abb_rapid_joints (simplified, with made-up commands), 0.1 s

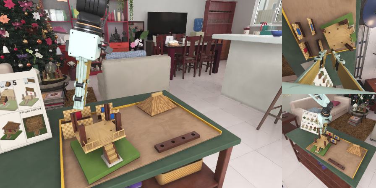R joints 60 39 90 18 52 -77, 527 -687 186, 22 11 -97, -11 99 9, 22. Torso joints 13. Base. Camera 302 -157 435, 0 -92 -39, -100 0 -1
MoveAbsJ [59.8,39.3,89.8,18.5,51.6,-77.4], v10, fine, tool0;
g_MoveTo 22.5;
Set_torso [13.0];
Set_base [0.0,0.0,0.0];

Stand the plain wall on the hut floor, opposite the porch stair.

MoveAbsJ [60.7,43.5,86.0,24.6,51.4,-96.5], v300, fine, tool0;
Set_base [-0.1,0.0,0.0];
